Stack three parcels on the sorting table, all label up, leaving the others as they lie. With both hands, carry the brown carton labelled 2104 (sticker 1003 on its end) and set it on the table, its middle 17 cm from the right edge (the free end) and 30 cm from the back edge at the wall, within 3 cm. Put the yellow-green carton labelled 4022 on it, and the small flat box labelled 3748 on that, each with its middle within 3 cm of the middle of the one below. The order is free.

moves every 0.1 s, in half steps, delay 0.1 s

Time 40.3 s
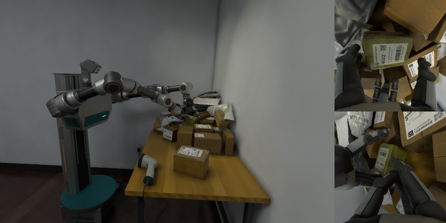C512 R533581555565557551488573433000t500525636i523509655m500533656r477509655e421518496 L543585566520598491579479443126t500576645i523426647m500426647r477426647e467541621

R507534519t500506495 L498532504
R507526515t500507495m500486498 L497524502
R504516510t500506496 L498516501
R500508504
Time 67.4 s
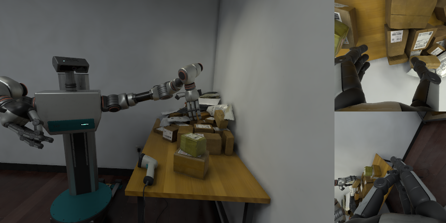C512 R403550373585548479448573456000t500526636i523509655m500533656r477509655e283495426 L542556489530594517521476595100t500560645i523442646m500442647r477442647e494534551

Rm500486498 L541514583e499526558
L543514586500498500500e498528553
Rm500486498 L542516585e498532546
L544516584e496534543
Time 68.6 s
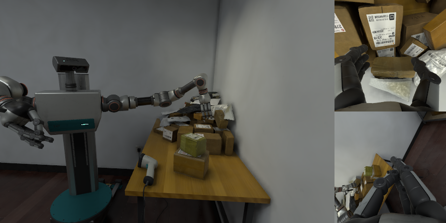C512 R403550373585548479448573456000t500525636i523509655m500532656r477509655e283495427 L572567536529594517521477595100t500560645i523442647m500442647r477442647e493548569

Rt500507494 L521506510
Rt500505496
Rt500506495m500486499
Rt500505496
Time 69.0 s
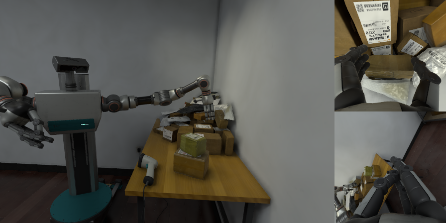C512 R403550373585548479448573456000t500525636i523509655m500533656r477509655e283495427 L575568538529594517520476595100t500560645i523442647m500442647r477442647e493547568

hold
L503510501
Rt500505495 L506526498
L509540499502498499500
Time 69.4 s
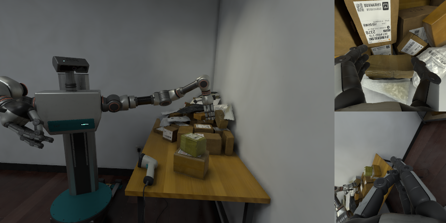C512 R403550373585548479448573456000t500525636i523509655m500533656r477509655e283495427 L576570538530594517520476595100t500560645i523442647m500442647r477442647e493548568

L514548500
L517544501499500498500
L519532500
L519518500
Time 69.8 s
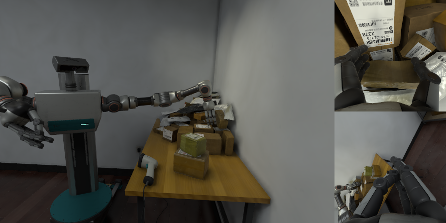C512 R403550373585548479447573456000t500525636i523509655m500532656r477509655e283495427 L579579538530594518519475595100t500560645i523442647m500442647r477442647e494550568

L513504499
Rt500506496 L509498499500502500500
L510500501500504500500
Rt500508494m500486498 L510502501500506500500
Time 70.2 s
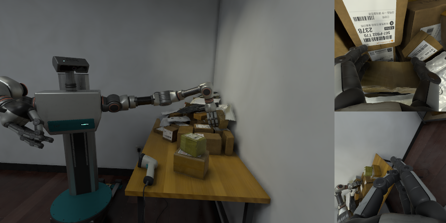C512 R403550373585548479448573456000t500525636i523509655m500532656r477509655e283495427 L582581538530594518520475595100t500560645i523442647m500442647r477442647e494547566

Rt500509492 L512500500500506500500
Rt500507494m500486499 L512498500500506500500
L510500501499506498500e504502495
L503500501499500498500e503510501
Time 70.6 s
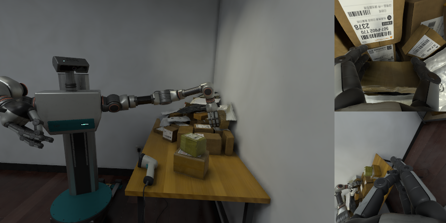C512 R403550373585548479448573456000t500526636i523509655m500533656r477509655e283495427 L584581538531594516525475594100t500560645i523442647m500442647r477442647e494546565

L491496501500494500500
Rt500506495 L483486499500492500500
L476476499500492500500
Rm500485498 L477472501
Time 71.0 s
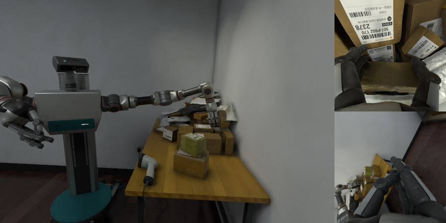C512 R403550373585548479448573456000t500526636i523509655m500533656r477509655e283495426 L582578538531594517521476595100t500560645i523442647m500442647r477442647e494548567

L481474500
L490482499
hold
Rm500486499
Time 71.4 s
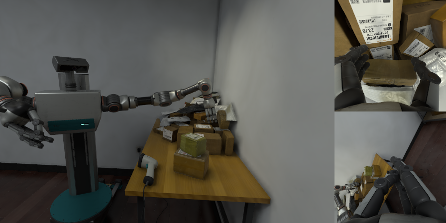C512 R403550373585548479448573456000t500526636i523509655m500533656r477509655e283495426 L579574538530594518520476595100t500560645i523442647m500442647r477442647e494548568

hold
Rt500506494 L498500501
Rm500486500 L500500507498502501500
L500500519498506504500
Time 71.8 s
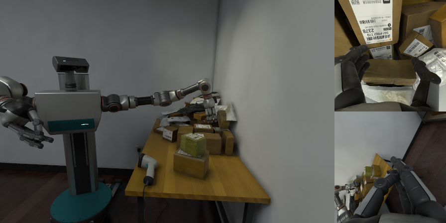C512 R403550373585548479448573456000t500526636i523509655m500534656r477509655e283495427 L578574538530594517521476595100t500560645i523442647m500442647r477442647e494548568

Rm500485499 L503500534494514506500
L503500546491520508500
L503500557490522511500
Rt500507494 L503500564489524512500
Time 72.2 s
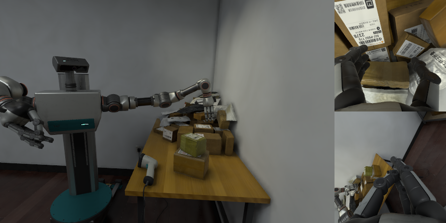C512 R403550373585548479448573456000t500525636i523509655m500533656r477509655e283495426 L579574548525596507535484592100t500560645i523442647m500442647r477442647e493551571

Rt500506496m500486498 L503506564490524511500
Rt500507494 L508514561492522510500
Rt500507495 L511524547494516506500
Rt500509492 L510534527
